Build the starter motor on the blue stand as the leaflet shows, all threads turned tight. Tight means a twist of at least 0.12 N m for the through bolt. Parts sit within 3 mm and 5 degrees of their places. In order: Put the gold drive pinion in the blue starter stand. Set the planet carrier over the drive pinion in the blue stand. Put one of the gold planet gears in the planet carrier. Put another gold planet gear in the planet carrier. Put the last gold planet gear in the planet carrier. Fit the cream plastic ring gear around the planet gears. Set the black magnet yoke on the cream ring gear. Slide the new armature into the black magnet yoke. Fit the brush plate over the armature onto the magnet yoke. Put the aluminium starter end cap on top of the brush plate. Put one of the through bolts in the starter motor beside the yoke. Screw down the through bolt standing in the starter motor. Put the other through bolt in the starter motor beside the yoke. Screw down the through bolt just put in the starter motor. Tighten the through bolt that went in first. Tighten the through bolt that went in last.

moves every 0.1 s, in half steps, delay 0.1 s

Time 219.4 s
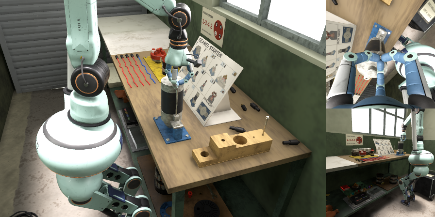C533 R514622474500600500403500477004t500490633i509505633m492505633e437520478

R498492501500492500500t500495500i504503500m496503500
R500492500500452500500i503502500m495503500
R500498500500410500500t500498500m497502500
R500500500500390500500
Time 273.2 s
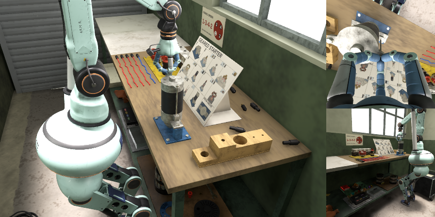C533 R505623500500600500492500600004t500490632i509505633m491505633e434520471

R500502500500618500500t500505497i493496495m507496495
R500502500500616500500
R500502500500614500500t500506496i492495494m508495494
R500502500502618499500
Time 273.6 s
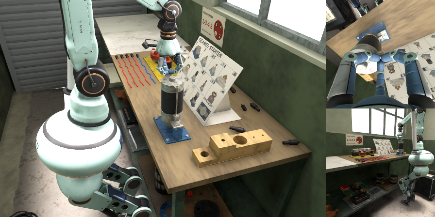C533 R505623500500600500563500577004t500490632i509505633m491505633e434520471

R500502500502616499500t500507495i491495493m510495493
R500502500500616500500i490494492m510494492
R500502500500614500500
R500502500500616500500t500508494i489493491m512493491
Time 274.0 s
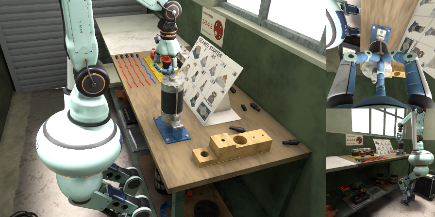C533 R505623500500600500599500490004t500490632i509505633m491505633e434520471

R500502500502618499500
R500502500502614499500t500509493i487493490m513493490
R500502500500614500500t500510493i487492489m514492489
R500502500500616500500
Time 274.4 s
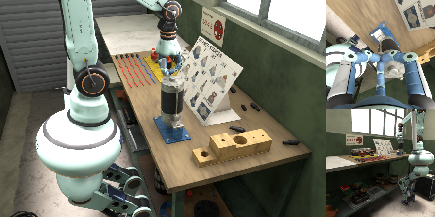C533 R505623500500600500565500424004t500490632i509505633m491505633e434520472

R500502500500614500500t500511492i485492488m515492488
R500502500500616500500i485491487m516491487
R500502500500616500500
R500502500500614500500t500512491i484490486m517490486
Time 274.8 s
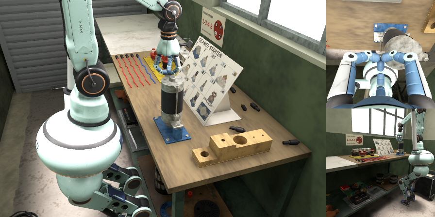C533 R505623500500600500473500404004t500490632i509505633m491505633e434520472

R500502500500608500500t500510493i487492490m513492490
R500500500500568500500t500503498i495497497m505497497
R500500500499524498500t500499500i501501500m499501500
R500500500t500497500i503502500m497502500
